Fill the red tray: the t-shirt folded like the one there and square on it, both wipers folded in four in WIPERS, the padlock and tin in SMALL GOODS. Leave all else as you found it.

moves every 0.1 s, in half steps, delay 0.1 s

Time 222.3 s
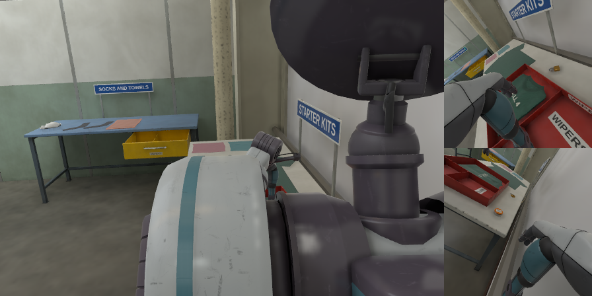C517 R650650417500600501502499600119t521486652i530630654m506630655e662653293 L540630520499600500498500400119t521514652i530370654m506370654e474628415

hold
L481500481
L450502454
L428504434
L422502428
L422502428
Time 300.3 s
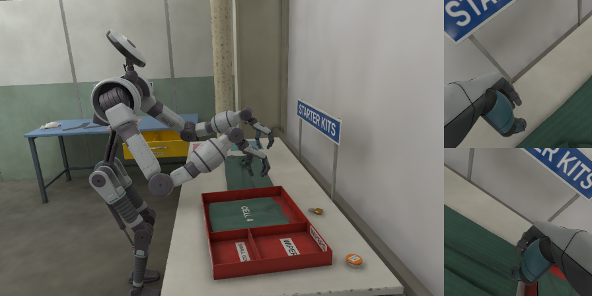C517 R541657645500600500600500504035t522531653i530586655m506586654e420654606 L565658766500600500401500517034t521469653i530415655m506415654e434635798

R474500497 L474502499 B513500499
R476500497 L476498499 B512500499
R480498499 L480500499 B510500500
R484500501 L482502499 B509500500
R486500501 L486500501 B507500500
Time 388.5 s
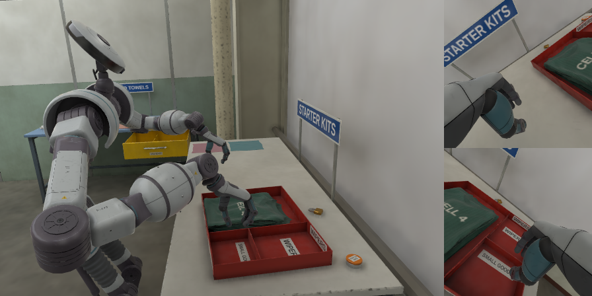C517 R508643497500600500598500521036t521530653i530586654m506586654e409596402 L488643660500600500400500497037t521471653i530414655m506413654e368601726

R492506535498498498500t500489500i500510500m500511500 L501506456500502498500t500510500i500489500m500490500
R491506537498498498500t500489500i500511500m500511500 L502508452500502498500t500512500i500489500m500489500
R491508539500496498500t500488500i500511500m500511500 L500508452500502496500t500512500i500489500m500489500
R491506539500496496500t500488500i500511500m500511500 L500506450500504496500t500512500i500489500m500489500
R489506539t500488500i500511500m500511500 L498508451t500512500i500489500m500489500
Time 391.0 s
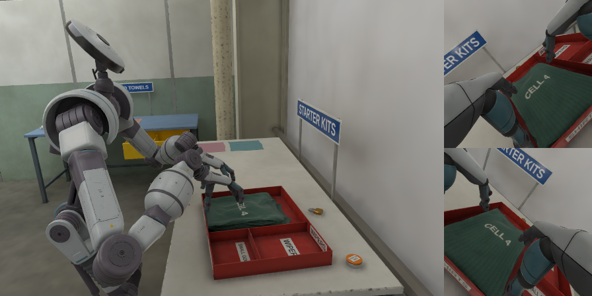C517 R496650545511599501593489534119t521486652i530630654m506630655e424634434 L489652598511599502401511508119t521513652i530370654m505370655e398645688

R497500512 L500500486
R500500504 L499502494
hold
hold
R504506500 L504506500
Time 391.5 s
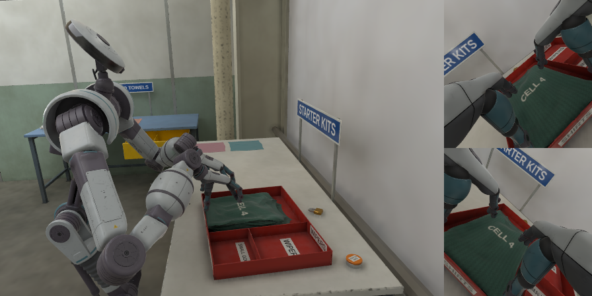C517 R495651549512599501593489535119t521486652i530630654m506630655e425636436 L489653593512599502401512509119t521513652i530370654m505370655e399647684

R506512501 L506512501
R510520501 L510520501
R512526499 L512524503
R508530501 L510528503
R504530500 L506530501
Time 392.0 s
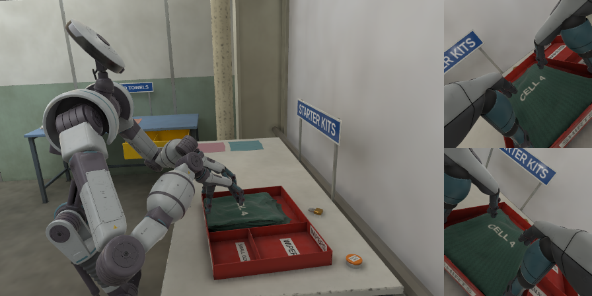C517 R496654550511599501593489535119t521486652i530630654m506630655e424637437 L490656593512599502401512509119t521513652i530370654m505370655e398647684

R502530500 L502532500
R500530500 L500530500
R500532500 L498530500
R500530500 L500530500e487500506
R498530500 L500534500
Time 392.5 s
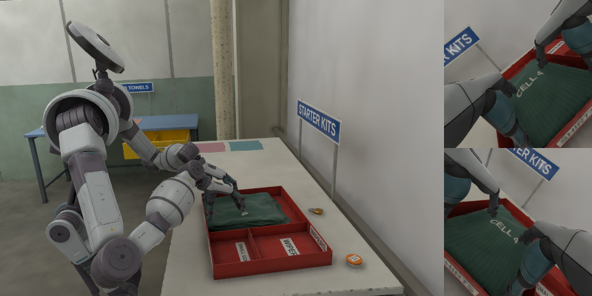C517 R497663550512599501593489535119t521486652i530630654m506630655e421639437 L491664593512599502401512509119t521514652i530370654m505370655e394648684

R500532500 L498544500
R502528500 L496550501
R502518500t501499500 L496550503
R504506502500500498500 L496546503t503494503
R506500503 L500542504t504493503
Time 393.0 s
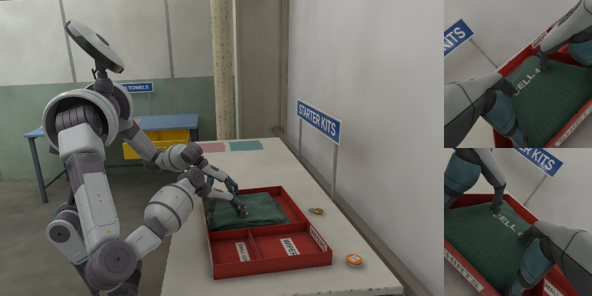C517 R497670549511599501593489535119t521487652i530630654m506630655e417640437 L492666593504600502401504509119t519519649i530370654m505370655e398648683

R510496503 L503538506t504489504
R514496504 L507538507t505487504
R516498504 L509538507t505484505
R516498502 L513538506t504481506
R516498502 L517538506t504479506
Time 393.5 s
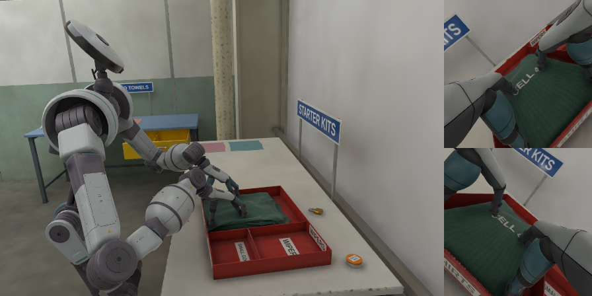C517 R499670550512599501593488535119t522485651i530630654m506630655e418641437 L492667593501600502400501510119t521524648i530370654m505370655e399648683

R518498502e512494499 L519536506t503475507
R518500504t499502501 L519534506t502471509
R518502502 L522534505t501467509
R516504502t499503501 L522532505t501463510
R516502502 L522530505t500459512
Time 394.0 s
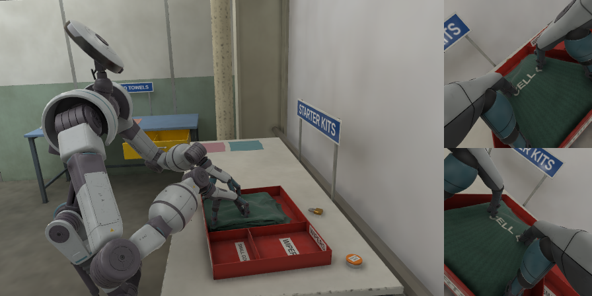C517 R502670550512599501593488535119t521484651i530630654m506630655e421640438 L494668593502600502401502510119t523531645i530370654m505370655e400648682

R514502504t500504501 L521530507t500456512
R510502501t500504501 L512516503t498495501
R504500500t501505502 Lt498505499
Lt499511498
Rt501503501 Lt499512497
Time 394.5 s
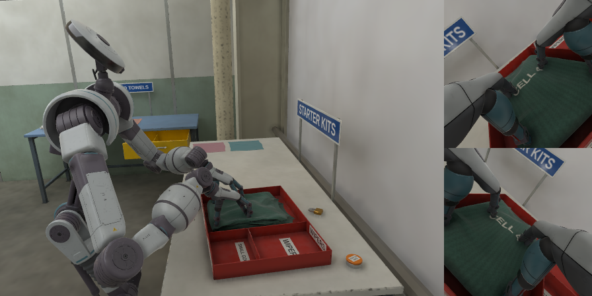C517 R504670551512599501593489535119t521486652i530630654m506630655e422640439 L498671594509600502401509509107t523498656i530370654m505370655e397648683

Lt499513497
Lt499513496
Lt499512496
Rt501502501 Lt500510497
Lt500508498
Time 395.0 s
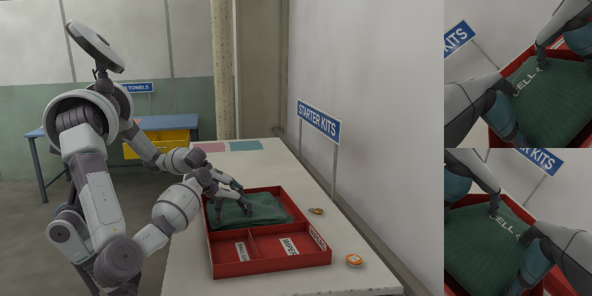C517 R504670551512599501593489535119t521487652i530630654m506630655e422640439 L498671594511599502401511509119t521512652i530370654m505370655e396649683

hold
L500504500t500500499
Lt500498501
Lt500496501
R500500500t501501500 L500500500t500496502
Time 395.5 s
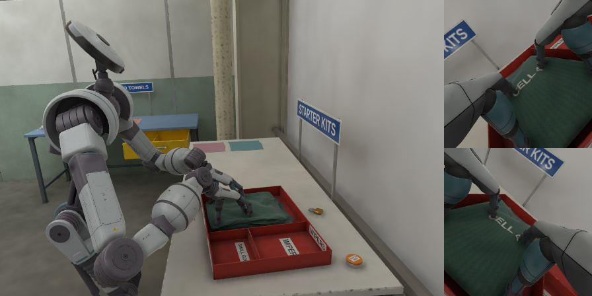C517 R504670551512599501593488535119t521487652i530630654m506630655e422640439 L498671594512599502401511509119t521519650i530370654m505370655e396649683

R500494500 L500494500t500496502
R500484500 L500484500t501495502
R500474500 L502474500
R500468500t500499500 L500466500
R500466500 L500464500t499500500e517490506
